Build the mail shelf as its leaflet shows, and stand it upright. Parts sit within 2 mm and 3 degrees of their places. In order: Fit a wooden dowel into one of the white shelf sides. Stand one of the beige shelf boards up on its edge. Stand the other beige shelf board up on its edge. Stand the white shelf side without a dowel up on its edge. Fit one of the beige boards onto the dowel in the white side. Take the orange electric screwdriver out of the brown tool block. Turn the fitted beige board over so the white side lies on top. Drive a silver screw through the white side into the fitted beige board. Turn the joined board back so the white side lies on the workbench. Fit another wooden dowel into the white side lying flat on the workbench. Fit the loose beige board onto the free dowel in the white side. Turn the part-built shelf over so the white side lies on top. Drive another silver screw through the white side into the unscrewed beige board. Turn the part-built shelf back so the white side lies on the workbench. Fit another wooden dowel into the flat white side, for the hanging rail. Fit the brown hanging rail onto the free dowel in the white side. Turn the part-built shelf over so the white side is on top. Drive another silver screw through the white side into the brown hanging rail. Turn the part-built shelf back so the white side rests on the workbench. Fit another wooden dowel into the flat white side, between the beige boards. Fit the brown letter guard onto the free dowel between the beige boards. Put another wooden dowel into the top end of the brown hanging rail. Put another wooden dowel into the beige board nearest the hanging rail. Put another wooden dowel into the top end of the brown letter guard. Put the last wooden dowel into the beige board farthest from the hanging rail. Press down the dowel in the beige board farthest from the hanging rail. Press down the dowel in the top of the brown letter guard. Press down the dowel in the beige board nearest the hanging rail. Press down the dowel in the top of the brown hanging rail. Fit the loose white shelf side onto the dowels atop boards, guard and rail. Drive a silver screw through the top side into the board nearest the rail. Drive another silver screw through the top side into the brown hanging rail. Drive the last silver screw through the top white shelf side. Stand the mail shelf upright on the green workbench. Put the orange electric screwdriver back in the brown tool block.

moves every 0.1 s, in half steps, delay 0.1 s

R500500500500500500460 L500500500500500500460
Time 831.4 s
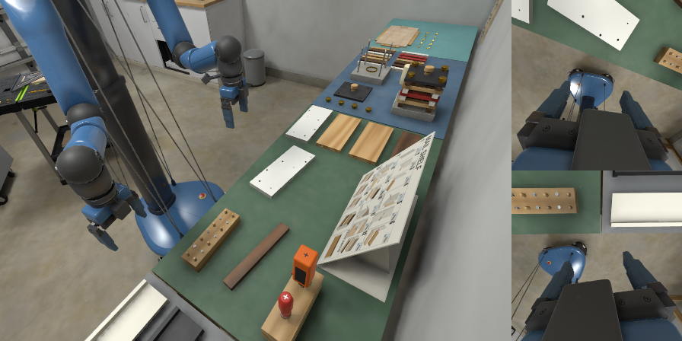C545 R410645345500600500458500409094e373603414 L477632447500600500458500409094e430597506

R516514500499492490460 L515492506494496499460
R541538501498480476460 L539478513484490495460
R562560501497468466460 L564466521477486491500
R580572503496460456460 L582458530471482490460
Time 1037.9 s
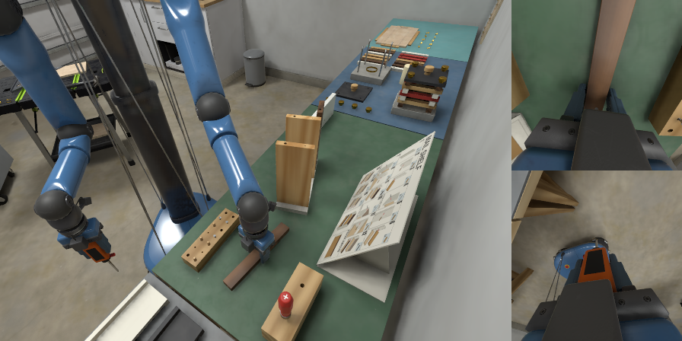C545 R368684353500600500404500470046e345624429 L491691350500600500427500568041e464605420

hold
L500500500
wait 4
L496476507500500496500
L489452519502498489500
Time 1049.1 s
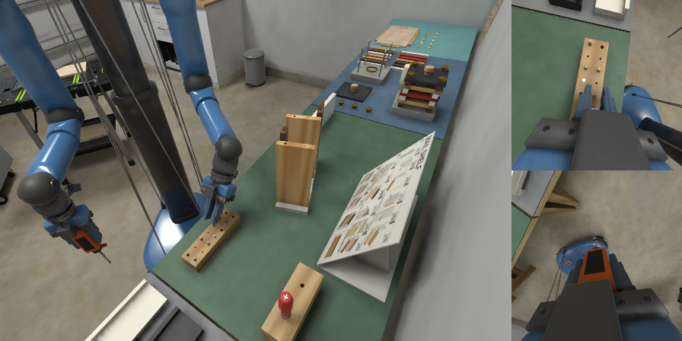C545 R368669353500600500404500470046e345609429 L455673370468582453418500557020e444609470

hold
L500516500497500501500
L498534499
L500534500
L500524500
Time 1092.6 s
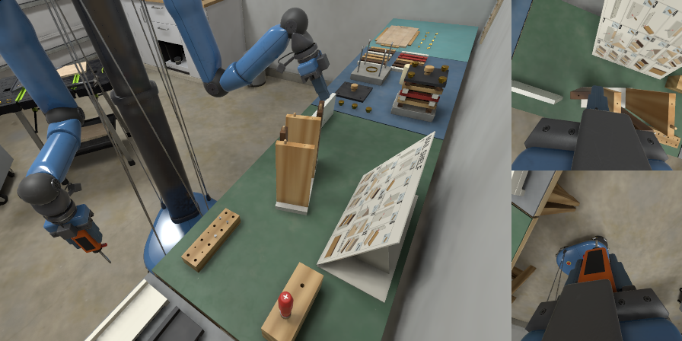C545 R369669353500600500404500470046e345609429 L549613438542588480458500409000e462607467

hold
L500514500
L501526498
L500528500
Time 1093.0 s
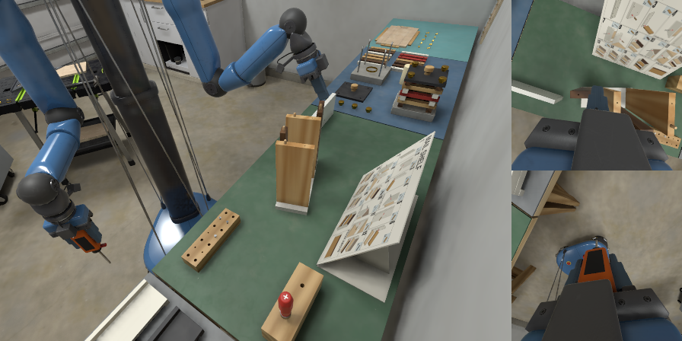C545 R368669353500600500404500470046e345609429 L549613438543588480458500409000e461607467

L499526502
L499526502
L499536502
L500546500
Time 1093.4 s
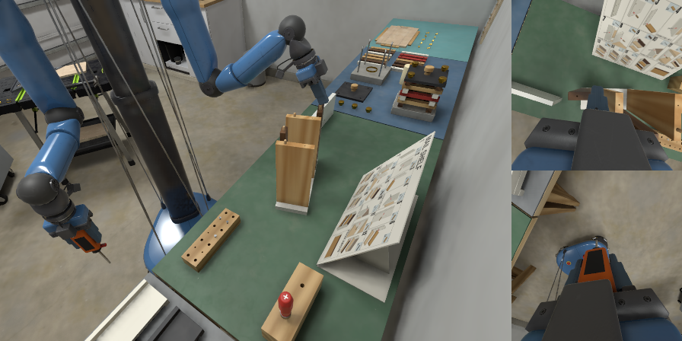C545 R368669353500600500404500470046e345609429 L549616438544587480458501409000e458608468

L502548501
L502546501
hold
hold
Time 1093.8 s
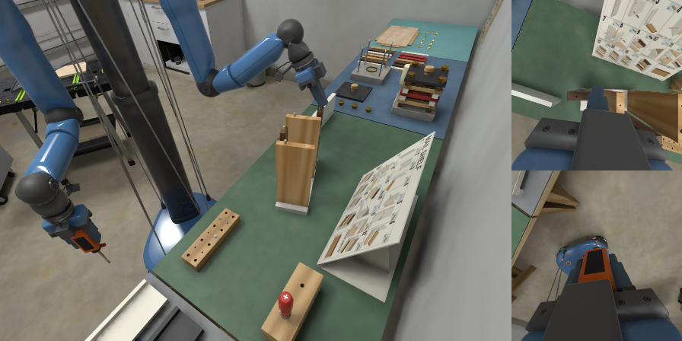C545 R368669353500600500404500470046e345609429 L549618438546587480458501409000e457608468

R529482478502496504500 L502518501
R553466457504490505500 L502494501
R570454439507488504500 L507470495503506502500
R575450431507486504500 L502458492507516500500
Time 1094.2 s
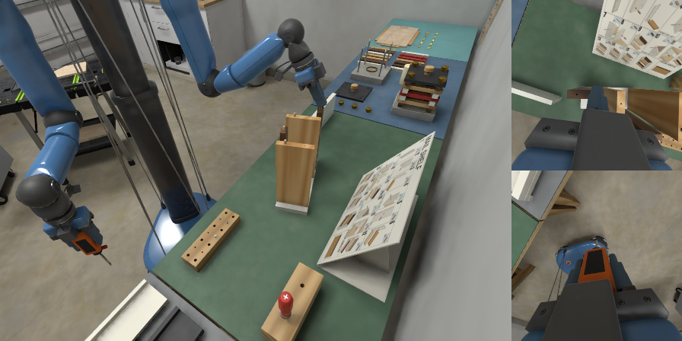C545 R373666349498600502406499467046e347609423 L548618438543588480458500409000e458608468

R575448431506486506500 L497468489515530497500
R570448436506488506500 L496482486521544496500
R555456449505490503500 L499490486522548494500
R542468464503492502500 L501494487519546495500
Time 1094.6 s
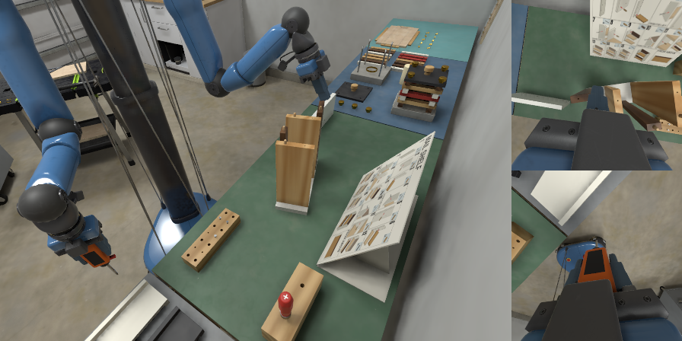C545 R390655333493600507410497458046e358605401 L549611435540589481439510421000e464607466

R523484484 L502496489516538496500
R507494495 L500496493511526497500
L498498496505514499500
L497498501
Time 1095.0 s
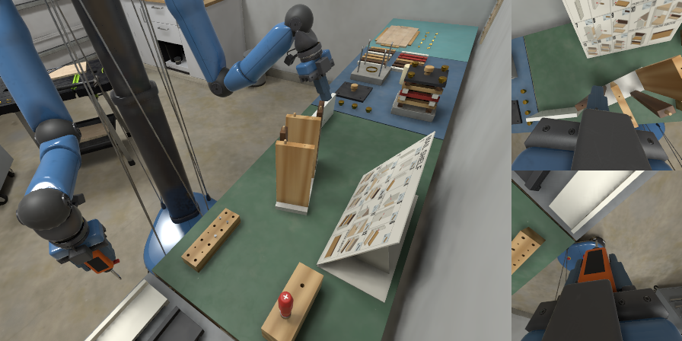C545 R396651328492599508411496454046e363602394 L549611433538590481421521442000e467606464

hold
hold
hold
B498503500
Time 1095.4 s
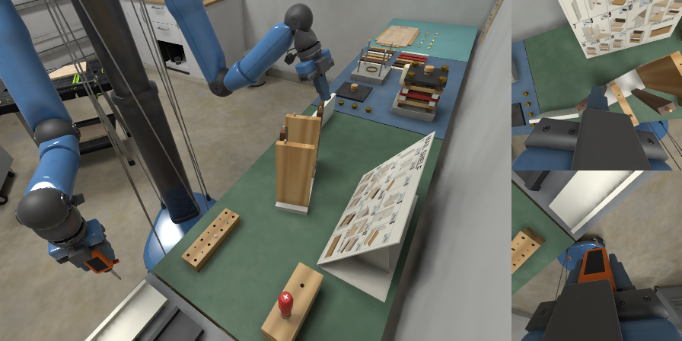C545 R395651328492599508411497454046e363602394 L549610432538591480419522446000e467606464

B495508501
B491514502
B487519504
B483524504
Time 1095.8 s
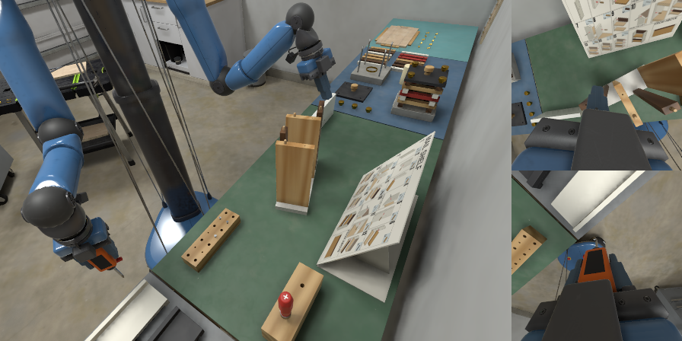C545 R397652331492599509411497454046e365602397 L551610435538591481419522445000e469606468

B480529505
B477532505
R501496503 B476535506
B475537506
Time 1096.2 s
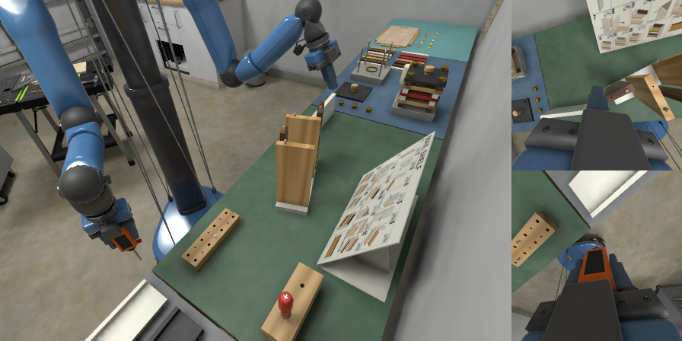C545 R406651343492599508412497453046e374602410 L558610449538591481420522444000e476606482

B474538506
L502500501 B473538507
B473538507
B474537506
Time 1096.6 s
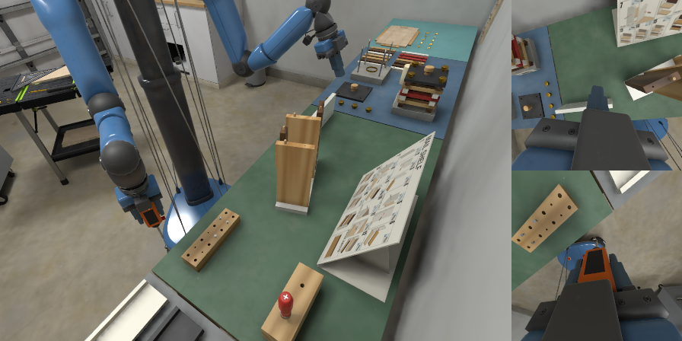C545 R418651361492599508413497451046e385602428 L568610470538591482421522443000e486606502

B476535506
B478532506
B480529505
B483525504
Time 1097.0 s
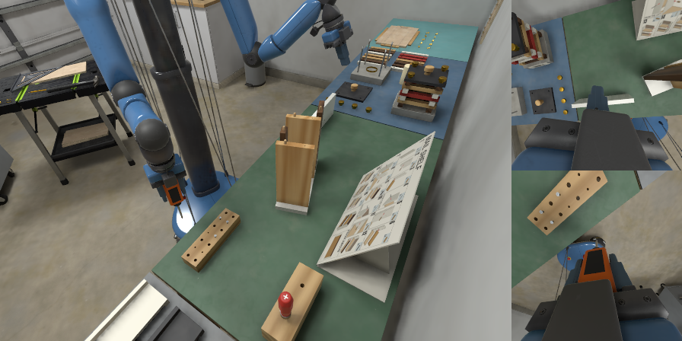C545 R431651379492599507414496450046e395602444 L578610492539591482422522441000e495606520

B486520503
B490515502
B494510502
hold
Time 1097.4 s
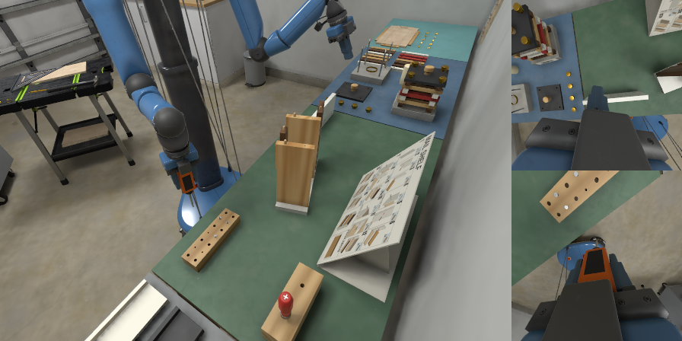C545 R438651392491599507414496449046e401602454 L585611506539591483423522440000e500606531

hold
hold
hold
hold
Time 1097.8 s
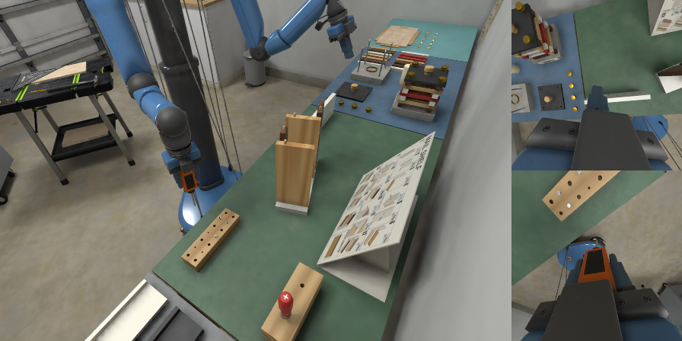C545 R439651392491599507414497448046e402602455 L585611507539591483423522440000e501606532

hold
L491526504507518504540
L478554501514536508540
L469574501517548510540
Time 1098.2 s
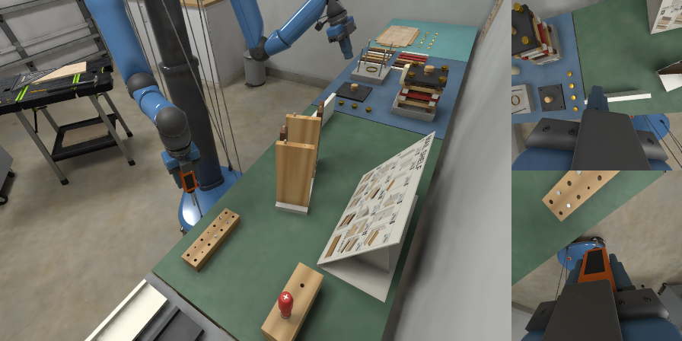C545 R439651392492599508414497448046e402602455 L585611506538591483422522442000e500606532

L465584500521556512540
L462590501521560512540
L463588504521560512526
L464588507521560512500
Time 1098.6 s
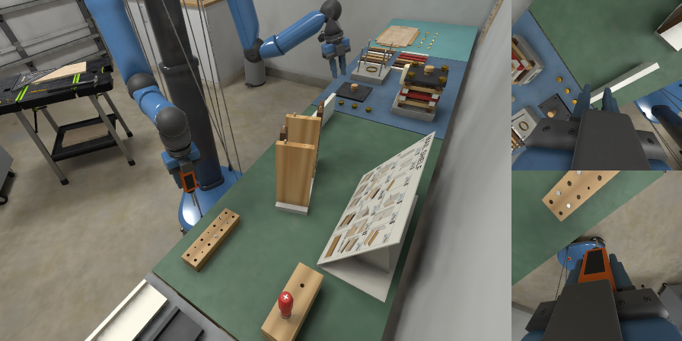C545 R439651392492599508414497448046e402602455 L577631507522596485403520485032e494608534

L465586505518560513500
L464586507518560513500
L466582506516556512500
L472564504513546510500
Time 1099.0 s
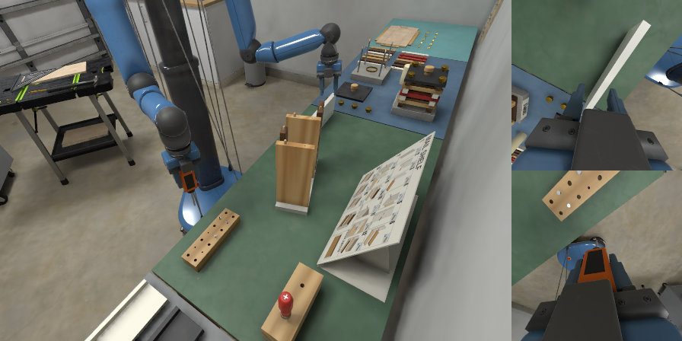C545 R439651392492599508414497448046e402602455 L569651508507600493406509533043e490608535

L479544504510534506500
L488522505505516503500
hold
L500498500500500500500
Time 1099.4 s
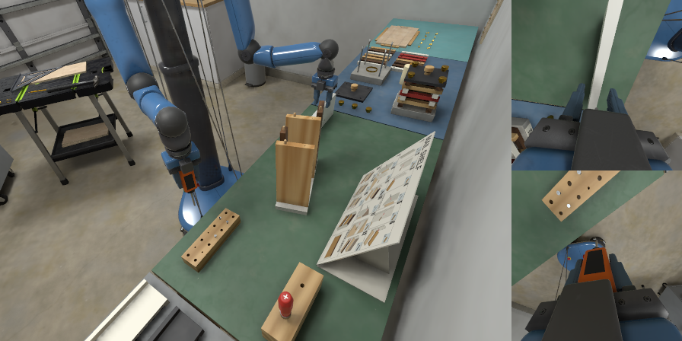C545 R439651392492599508414497448046e402602455 L564662509500600500418500557043e489608534

hold
L500504500
L501530498
L499558497
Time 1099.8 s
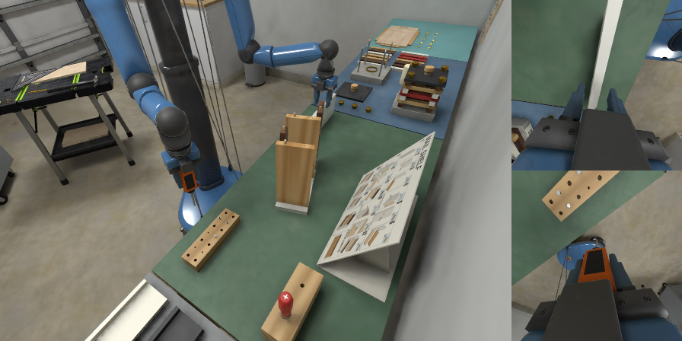C545 R439651392492599508414497448046e402602455 L564662509500600500418500557043e489608534

L499572497
L500576500
L500562500
L500540500
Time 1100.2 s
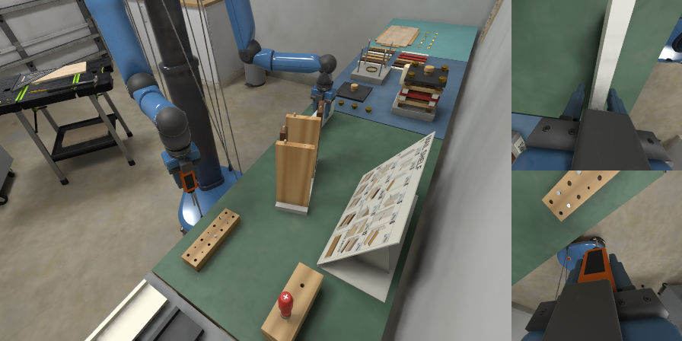C545 R439651392492599508414497448046e402602455 L564677508500600500418500557043e490608534

L500518500
hold
hold
L499500502500502500460
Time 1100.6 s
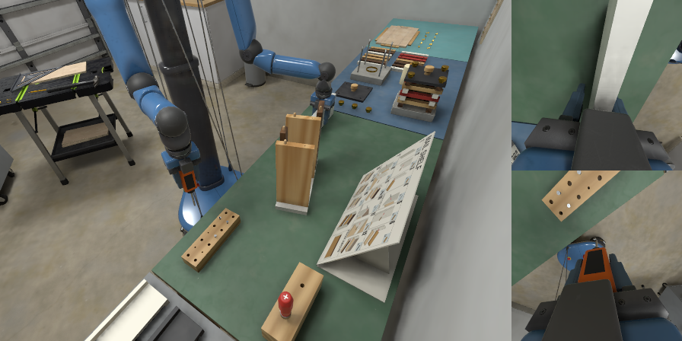C545 R439651392492599508414497448046e402602455 L564683508500600500418500557043e490608534

L499500502500502500460
L499498502500500500460
L500498500
hold
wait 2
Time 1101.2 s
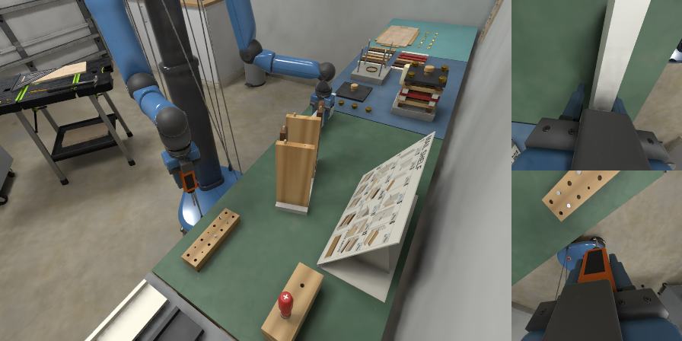C545 R439651392492599508414497448046e402602455 L564683508500600500418500557043e490608534

hold
L499500502500500500470
hold
hold
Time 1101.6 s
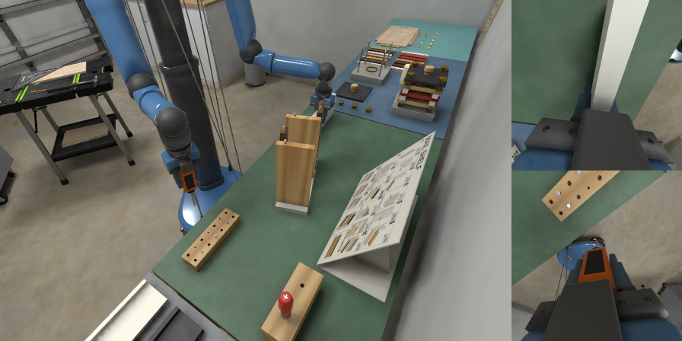C545 R439651392492599508414497448046e402602455 L564683508500600500418500557022e490608534

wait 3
R526482483498498496500 L500472496499500497500
R553466464496494495500 L504444486500498493500
R572452452494492494500 L514422464496492479500
R580450447492492490500 L522410443492484465500
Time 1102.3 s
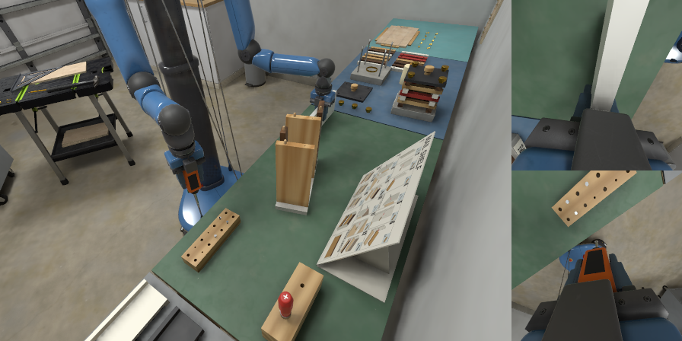C545 R445648388493600506416497447046e406599451 L565677507503600500418503556022e488608534

R569460453493492489500 L532400438486472460500
R550474466495494493500 L540396440479464460500
R523486484496498495500 L538396439477464461500
R506494497 L529400434479468465500
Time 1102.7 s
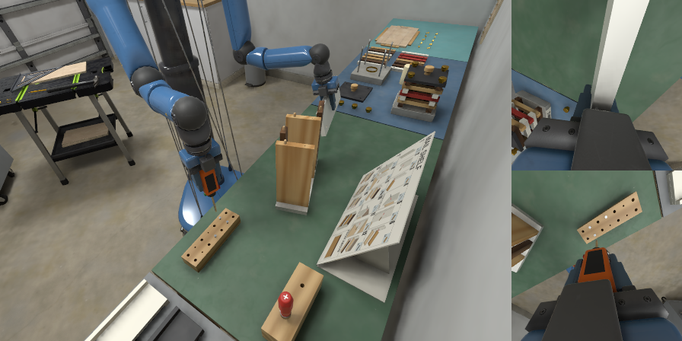C545 R460640378499600501419500442046e414592442 L572656493532595494413532537022e483609535

L511406425481476468500
L495412418485482470500
L479418413487488471500
L465424413490492473500
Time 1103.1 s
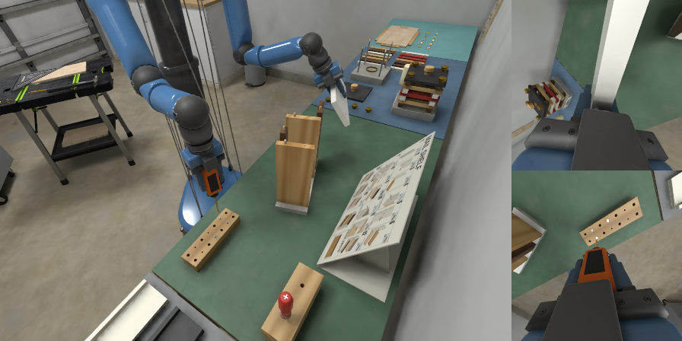C545 R461639378500600500419500442046e415591442 L575635477556582491419557514022e484609533

L454432415491494472500
L444438417491494472500
L435442420492496470500
L432448423492498465500
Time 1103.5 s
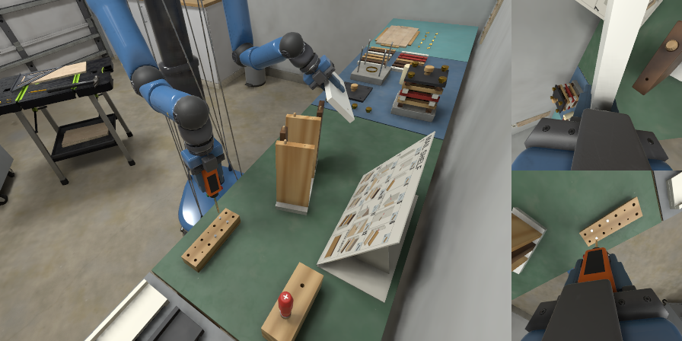C545 R461640377500600500419500442046e415591442 L565620457573567489433574504022e483608528

L433458428493498464500
L436466435493500464500
L442474441493502464500
L447482444494506462500
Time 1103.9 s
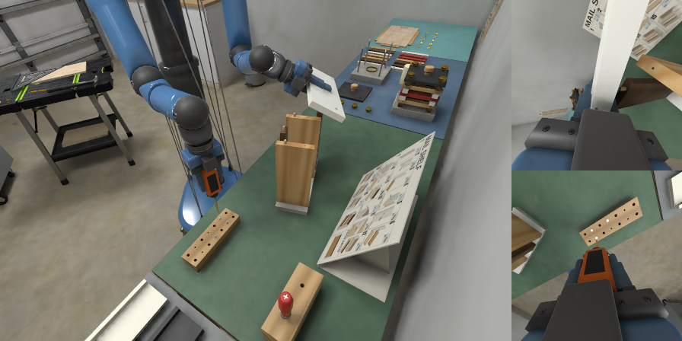C545 R461640377500600500419500442046e415591442 L552611443587548488452588499022e481608523

L453492445496508463500
L459500451499510467500
R499496502 L467508458498512471500
L472514461501514475500
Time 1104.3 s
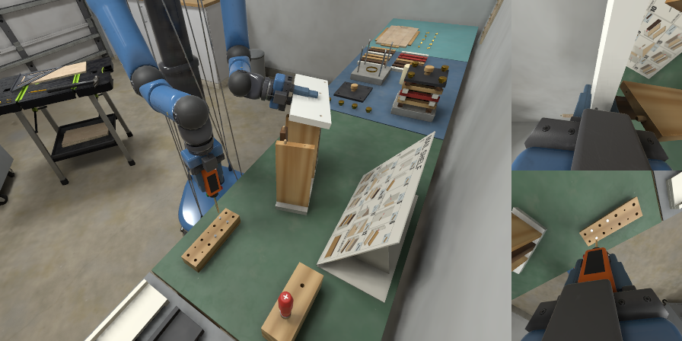C545 R461640377500600500419500442046e414592442 L539609428597518482481598498022e478607519

L476520463503514479500
L480522470504512481500
L488512484502508489500
hold
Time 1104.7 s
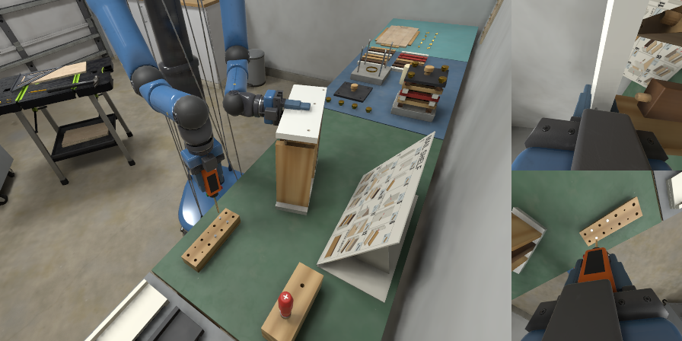C545 R461640377500600500419500442046e414592442 L534613420596501472499600500022e477607516

hold
L500498504
hold
hold
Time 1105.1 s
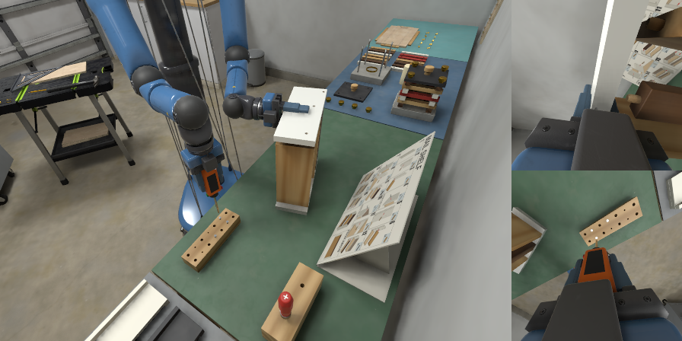C545 R461640377500600500419500442046e414592442 L534614419596501470499600500022e477607516

hold
R497496501
hold
R499496502
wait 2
R499512502500498500500 L499506502501498498500
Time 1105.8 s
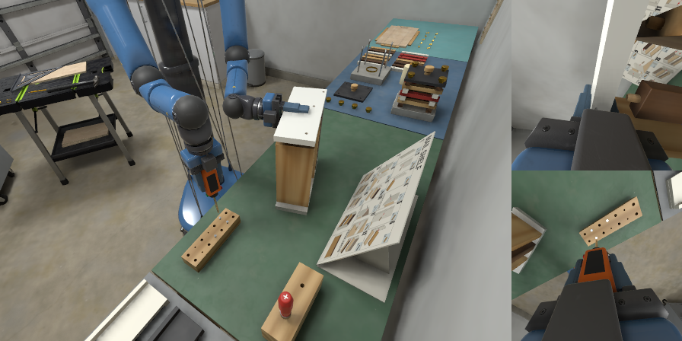C545 R461639377500600500419500442046e414592442 L534614419596501471499600500022e477607516

R499526502 L499514502
R499526502 L499514502499500497500
R501518503 L499514502
R501514503 L501514503
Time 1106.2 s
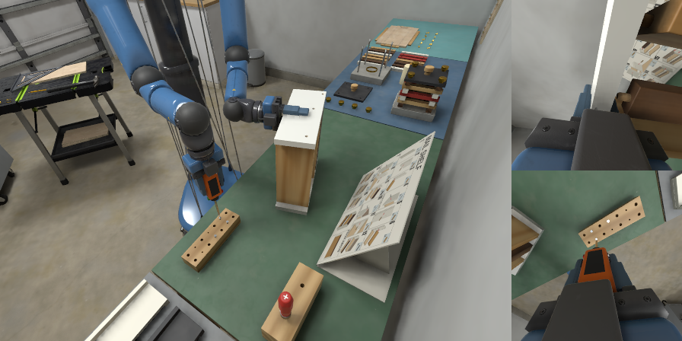C545 R461644377500600500419500441046e414592442 L534617419596499471501600500022e477606516

R499512502 L501512503
R499508502
L502508501
hold
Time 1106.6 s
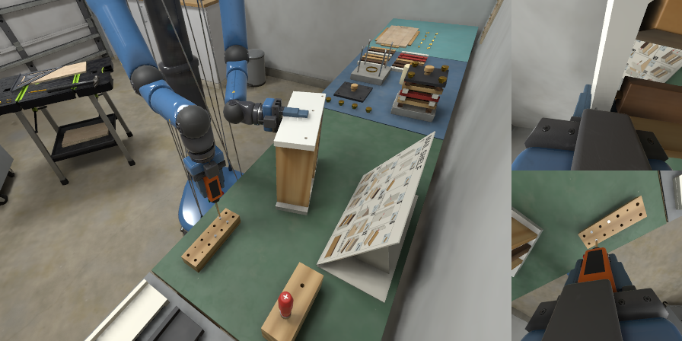C545 R461646378500600500419500441046e414592442 L533618420596499471501600500022e477606515

hold
hold
R500480500 L502516501
R500456500 L502526501
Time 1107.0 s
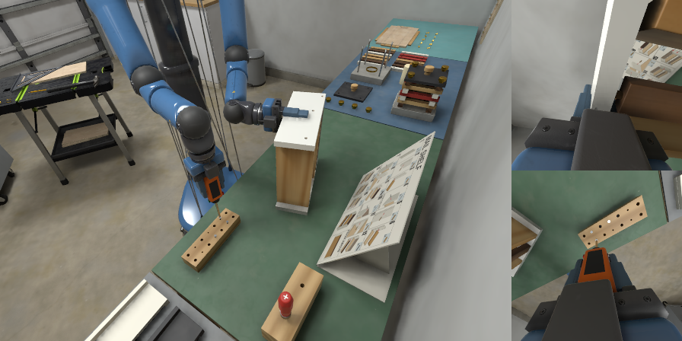C545 R461646378500600500419500441046e414592442 L533618420596499471501600500022e477606515

R502438497 L502530501
R504434493 L502536501
R509426468502502501500
R515418442502504501500
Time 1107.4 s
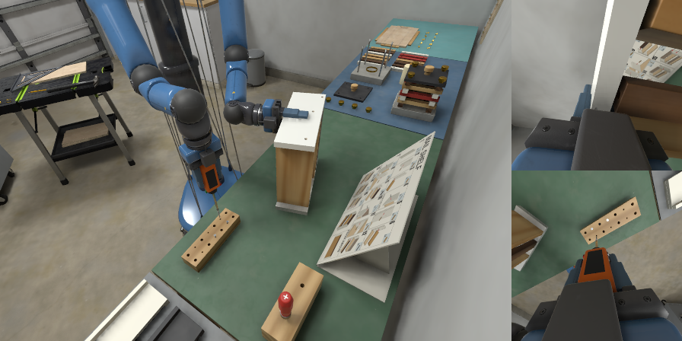C545 R460634378500600500419500441046e415591441 L533619420596499471501600499022e477606514

R518412425503506502500
R519410421502506504500 L502534501
R517404424501506503500
R515402427500506500500
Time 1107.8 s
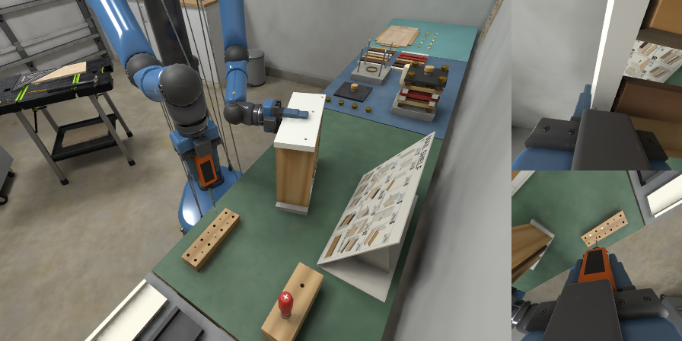C545 R463615364499600502417500444046e422576427 L533619420596499471500600499022e477606515

R511400430498506499500
R508398435498504499500
R505398440498504499500
R503400444498504499500
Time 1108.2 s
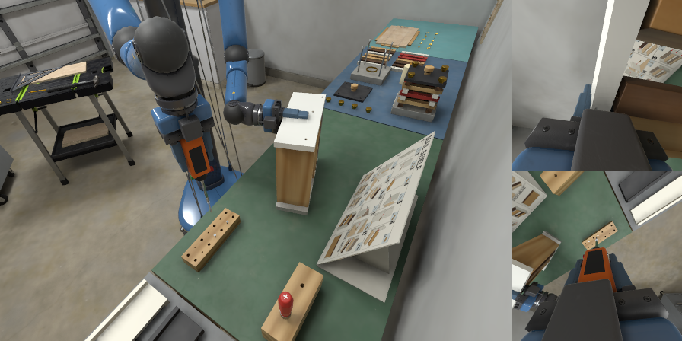C545 R464592350499600501415500448046e426556415 L533619420596499471500600499022e477606514

R503420455498504499500
R502444469498504499500 L502534501503500499500
R504472481498502499500
hold
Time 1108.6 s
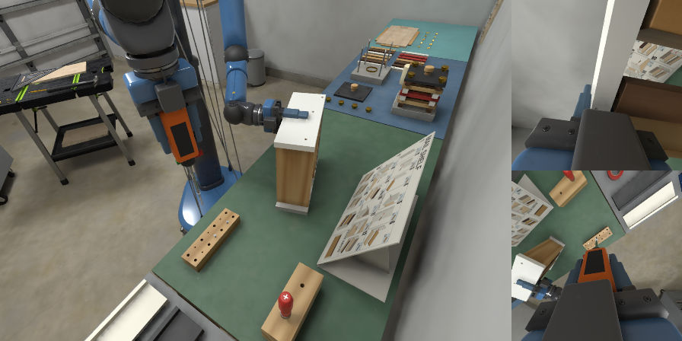C545 R464574342500600499413500451046e427538408 L533619420596500471500600499022e477606514

hold
hold
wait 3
L502524501
L501514503501498498500
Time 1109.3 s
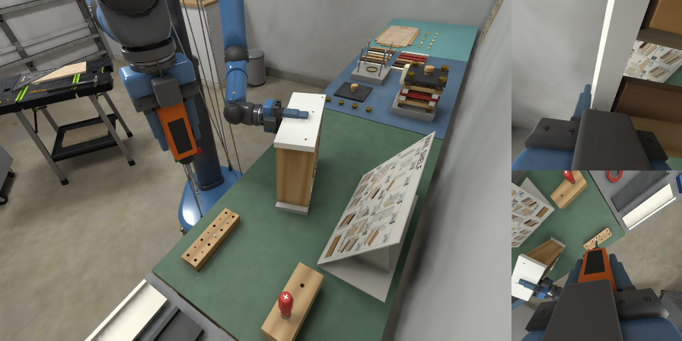C545 R464573342501600499413500451046e427537408 L533619420596500471500600499022e477606515

L501504503
L499498502501498498518
hold
hold
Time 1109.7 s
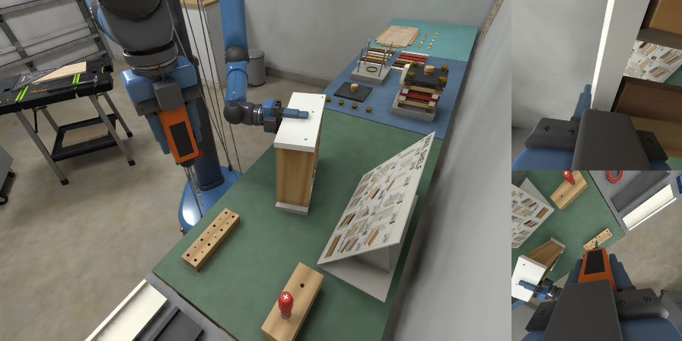C545 R465574340501600499413500451046e427537408 L533619420596500471500600499022e477607516

hold
hold
hold
L502500501
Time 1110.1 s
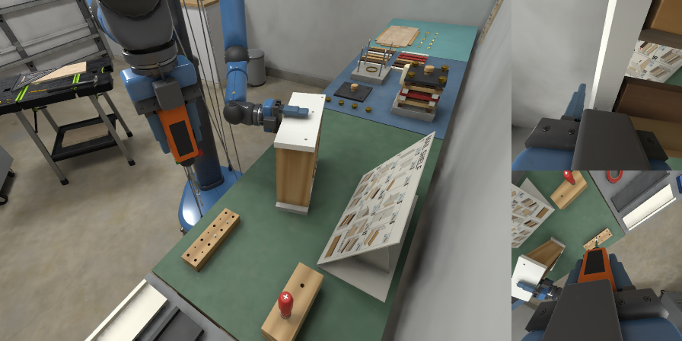C545 R465573341501600499413500451046e427537408 L533619420596499472501600500040e477606515

hold
hold
hold
hold
